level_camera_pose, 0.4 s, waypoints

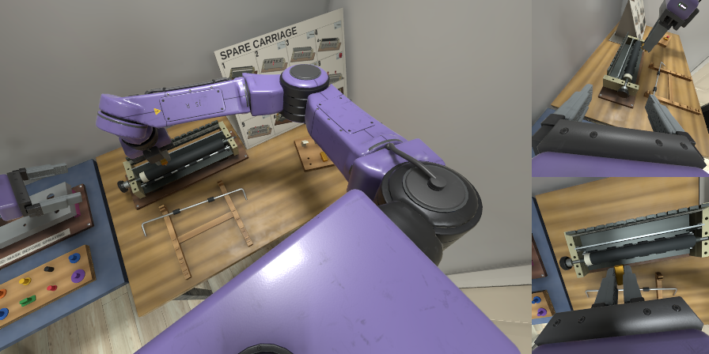R -278 534 334, -10 98 19, 87 -1 49, 15. L -489 526 253, 67 50 55, 63 0 -77, 94. Base. Head -36 63. Camera 1498, 0 89 46, 100 0 0
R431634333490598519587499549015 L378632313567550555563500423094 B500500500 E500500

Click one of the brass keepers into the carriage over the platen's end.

R406641327489597520587500549000 L378631313567550555563500423094 E502499
